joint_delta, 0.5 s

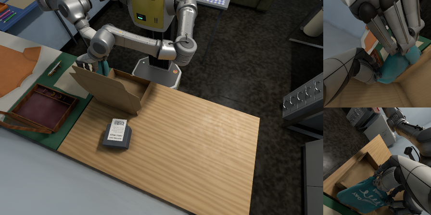R joints 74 64 -50 131 88 -61 -10, 557 -89 214, 34 1 -94, 2 100 2, 0, tips 18 47 133, 26 63 136, 4 63 137, -12 54 131. L joints 85 34 -60 97 83 -60 -18, 674 -91 199, 34 -3 -94, 4 100 -2, 1, tips 18 -46 133, 26 -63 137, 7 -64 137, -11 -55 132. Torso joints 581. Base. Camera 996 400 812, -40 -13 -90, -34 94 1

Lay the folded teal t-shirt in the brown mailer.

R502485492502481499517500t506540475i495471486m501482490r500500500 L493517494517500514501499t505461476i493532485m499518491r500501499 B500500500
